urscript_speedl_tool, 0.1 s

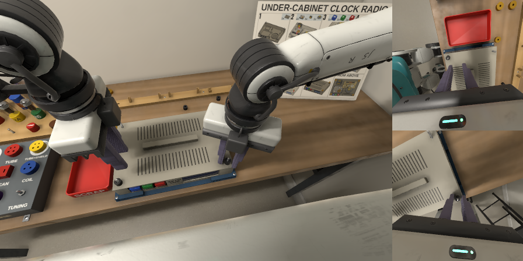R 80 390 182, 0 100 0, 95 0 -32, 24. L -166 337 166, 0 100 0, -20 0 98, 30. Base. Head -10 55. Camera 463, 0 82 57, 100 0 0

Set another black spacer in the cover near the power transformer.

speedl(in_tool([0.000, 0.000, 0.000, 0.00, 0.00, 0.00]), a=5) # right
rq_move(208) # right
speedl(in_tool([-0.151, 0.188, 0.034, 0.00, 0.00, 0.00]), a=5) # left
rq_move(195) # left
set_base([0.000, 0.000, 0.00])
set_head([0.00, 0.00])
